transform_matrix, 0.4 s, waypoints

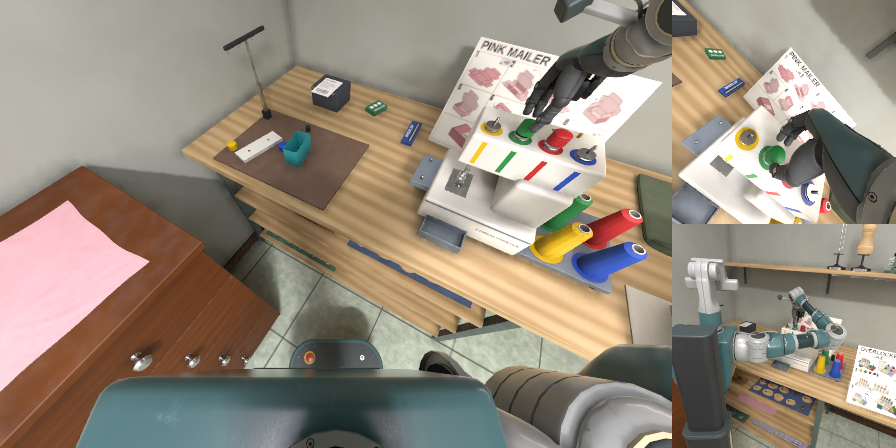R 505 -375 291, 0 0 -100, 94 -35 0, 34, tips 15 20 125, 24 69 126, 7 70 126, -10 43 57, -22 41 52. Base. Head 0 59. Camera 120 -5 544, 52 0 -86, 0 -100 0
matrix: 0.351 0.936 0.004 0.505 0.936 -0.351 0.000 -0.375 0.001 0.004 -1.000 0.291; gripper: 0.034; thumb: 0.015 0.020 0.125; index: 0.024 0.069 0.126; middle: 0.007 0.070 0.126; ring: -0.010 0.043 0.057; little: -0.022 0.041 0.052
base: 0.000 0.000 0.000
head: -0.001 1.027

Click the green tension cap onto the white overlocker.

matrix: 0.351 0.936 0.005 0.532 0.936 -0.351 0.000 -0.385 0.001 0.004 -1.000 0.300; gripper: 0.049; thumb: 0.015 0.015 0.125; index: 0.024 0.078 0.126; middle: 0.007 0.078 0.126; ring: -0.010 0.042 0.063; little: -0.021 0.039 0.058
